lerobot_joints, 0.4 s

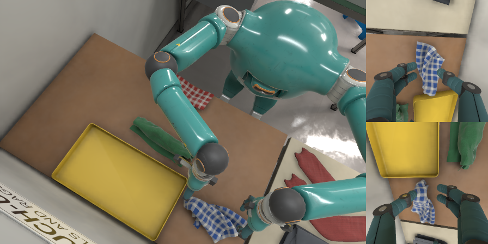R joints 131 47 -72 76 91 -96 -121, 623 -64 934, 20 0 -98, -98 0 -20, 40, tips 0 -29 145, 12 28 146, -12 27 147. L joints 138 55 -88 79 -80 87 53, 634 120 934, 22 1 -98, 98 -1 22, 39, tips 0 29 145, 12 -28 146, -12 -28 147. Torso joints 312. Base. Camera 700 -109 1669, -31 -10 -95, -49 87 7
{"right_j1.pos": 130.8, "right_j2.pos": 46.6, "right_j3.pos": -71.7, "right_j4.pos": 75.9, "right_j5.pos": 91.3, "right_j6.pos": -95.9, "right_j7.pos": -121.2, "right_grip.pos": 31, "right_thumb_x.pos": 0.0, "right_thumb_y.pos": -29.2, "right_thumb_z.pos": 145.4, "right_index_x.pos": 11.5, "right_index_y.pos": 27.7, "right_index_z.pos": 146.3, "right_middle_x.pos": -11.5, "right_middle_y.pos": 27.5, "right_middle_z.pos": 146.7, "left_j1.pos": 138.4, "left_j2.pos": 55.2, "left_j3.pos": -87.5, "left_j4.pos": 78.8, "left_j5.pos": -79.8, "left_j6.pos": 86.6, "left_j7.pos": 52.6, "left_grip.pos": 31, "left_thumb_x.pos": 0.0, "left_thumb_y.pos": 28.8, "left_thumb_z.pos": 145.2, "left_index_x.pos": 11.5, "left_index_y.pos": -27.6, "left_index_z.pos": 146.3, "left_middle_x.pos": -11.5, "left_middle_y.pos": -27.7, "left_middle_z.pos": 146.6, "t1.pos": 311.8, "forward.pos": 0.0, "left.pos": 0.0, "turn_left.pos": 0.0}

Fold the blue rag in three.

{"right_j1.pos": 130.8, "right_j2.pos": 46.7, "right_j3.pos": -71.7, "right_j4.pos": 76.0, "right_j5.pos": 91.3, "right_j6.pos": -95.9, "right_j7.pos": -121.2, "right_grip.pos": 32, "right_thumb_x.pos": 0.0, "right_thumb_y.pos": -29.3, "right_thumb_z.pos": 145.1, "right_index_x.pos": 11.5, "right_index_y.pos": 28.2, "right_index_z.pos": 146.5, "right_middle_x.pos": -11.5, "right_middle_y.pos": 27.8, "right_middle_z.pos": 146.8, "left_j1.pos": 137.0, "left_j2.pos": 55.4, "left_j3.pos": -86.4, "left_j4.pos": 78.0, "left_j5.pos": -79.2, "left_j6.pos": 86.7, "left_j7.pos": 42.2, "left_grip.pos": 29, "left_thumb_x.pos": 0.0, "left_thumb_y.pos": 27.5, "left_thumb_z.pos": 145.8, "left_index_x.pos": 11.5, "left_index_y.pos": -26.4, "left_index_z.pos": 146.9, "left_middle_x.pos": -11.5, "left_middle_y.pos": -26.5, "left_middle_z.pos": 147.2, "t1.pos": 311.7, "forward.pos": 0.0, "left.pos": 0.0, "turn_left.pos": 0.0}
